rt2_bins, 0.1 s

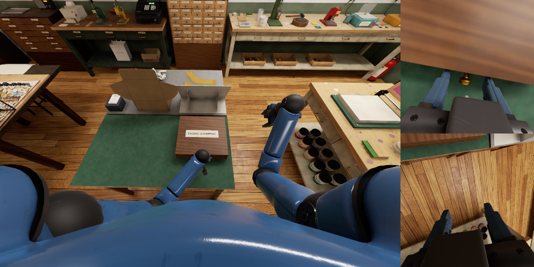R 556 -359 1131, 38 0 -93, 93 0 38, 60. L 436 -12 870, 34 -1 -94, 0 -100 1, 60. Base. Head 0 58. Camera 99 0 1718, 53 0 -85, 0 -100 0

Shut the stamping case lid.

0 128 128 128 128 128 128 91 124 128 134 128 128 128 91 128 128 128 128 128
